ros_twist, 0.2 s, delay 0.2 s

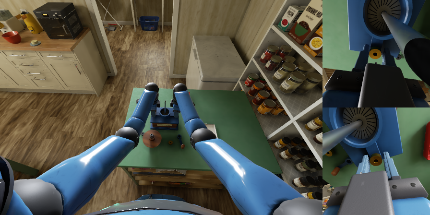R 650 -67 109, 0 0 -100, 99 -16 0, 35. L 645 90 108, 0 0 -100, -100 -3 0, 35. Base. Camera 106 5 864, 61 4 -79, 6 -100 0

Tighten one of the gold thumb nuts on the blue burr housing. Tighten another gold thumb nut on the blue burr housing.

right_twist: {linear: {x: 0.001, y: -0.003, z: 0.000}, angular: {x: 0.02, y: 0.01, z: 2.11}}
right_gripper: {position: 0.035}
left_twist: {linear: {x: 0.001, y: -0.002, z: -0.001}, angular: {x: 0.00, y: 0.00, z: 2.09}}
left_gripper: {position: 0.035}
cmd_vel: {linear: {x: 0.000, y: 0.000}, angular: {z: 0.00}}
